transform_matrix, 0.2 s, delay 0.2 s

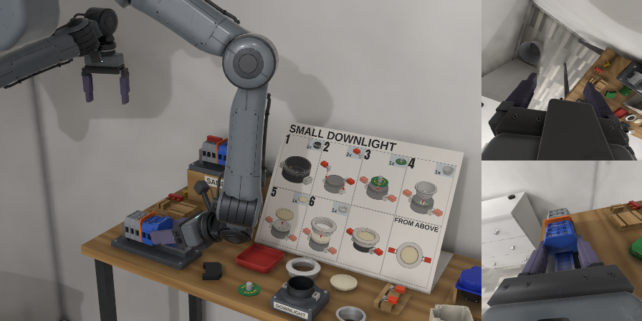R 120 -324 59, 33 88 -35, 94 -35 0, 55. L 460 -54 268, 0 0 -100, 0 -100 0, 94. Base. Camera -1054 -744 707, 91 19 -36, 20 -98 0
right matrix: 0.122 0.937 0.326 0.120 0.328 -0.348 0.878 -0.324 0.937 0.000 -0.350 0.059; gripper: 0.055
left matrix: 1.000 0.000 0.000 0.460 0.000 -1.000 0.000 -0.054 0.000 0.000 -1.000 0.268; gripper: 0.094
base: 0.000 0.000 0.000

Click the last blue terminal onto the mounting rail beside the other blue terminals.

right matrix: 0.123 0.938 0.326 0.120 0.328 -0.348 0.878 -0.325 0.937 -0.001 -0.350 0.045; gripper: 0.045
